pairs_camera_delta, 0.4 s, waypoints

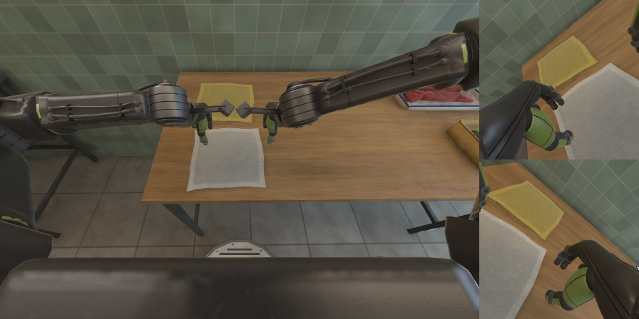R 91 -84 541, -2 52 85, -1 -85 52, 47, tips 15 16 125, 24 78 125, 6 78 125, -10 41 66, -21 39 60. L -103 -81 541, 5 54 84, 0 84 -54, 47, tips 15 -16 125, 24 -78 125, 6 -78 125, -10 -40 66, -21 -40 59. Base. Head 0 57. Camera 541, 0 -54 -84

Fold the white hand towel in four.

R: position x=+2 y=+0 z=+0 rotation rx=+0.0 ry=-0.1 rz=+0.1 grip=+1 thumb thumb_x=+0 thumb_y=+0 thumb_z=+0 index index_x=+0 index_y=+0 index_z=+0 middle middle_x=+0 middle_y=+0 middle_z=+0 ring ring_x=+0 ring_y=+0 ring_z=-1 little little_x=+1 little_y=+0 little_z=-1 | L: position x=+2 y=+0 z=+0 rotation rx=+0.0 ry=-0.1 rz=+0.1 grip=-1 thumb thumb_x=+0 thumb_y=-1 thumb_z=-1 index index_x=+0 index_y=+1 index_z=+0 middle middle_x=+0 middle_y=+1 middle_z=+0 ring ring_x=+0 ring_y=+0 ring_z=+0 little little_x=+1 little_y=+0 little_z=-1 | base forward=+2 left=+37 turn_left=+0.0 | head pan=-0.5 tilt=-0.1
